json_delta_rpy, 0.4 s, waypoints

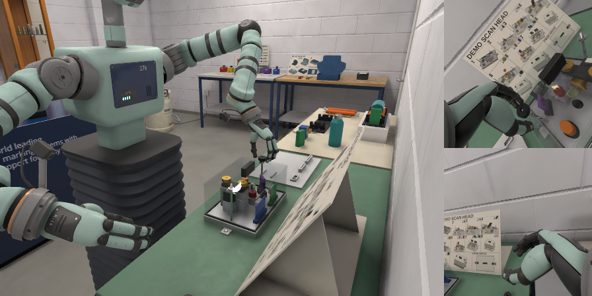R 510 -418 212, 14 81 -57, 99 -17 0, 35, tips 13 15 104, 20 63 105, 6 63 105. L 488 103 133, -1 0 -100, -99 15 1, 35, tips 13 -15 105, 20 -63 105, 6 -63 105. Base. Camera 803 -643 469, -49 80 -36, 85 52 -2

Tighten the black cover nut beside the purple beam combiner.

{"right": {"position": {"x": -0.1, "y": -1.8, "z": -0.9}, "rotation": {"roll": 0.1, "pitch": 0.0, "yaw": 0.0}, "thumb": {"thumb_x": 0.2, "thumb_y": -0.2, "thumb_z": 0.0}, "index": {"index_x": -0.1, "index_y": 0.6, "index_z": 0.1}, "middle": {"middle_x": 0.0, "middle_y": -0.1, "middle_z": 0.0}}, "left": {"position": {"x": 0.0, "y": -4.7, "z": -0.2}, "rotation": {"roll": 0.6, "pitch": -0.7, "yaw": 47.9}, "thumb": {"thumb_x": 0.0, "thumb_y": 0.2, "thumb_z": 0.0}, "index": {"index_x": 0.0, "index_y": -0.1, "index_z": 0.0}}, "base": {"forward": -0.1, "left": 0.0, "turn_left": 0.0}}
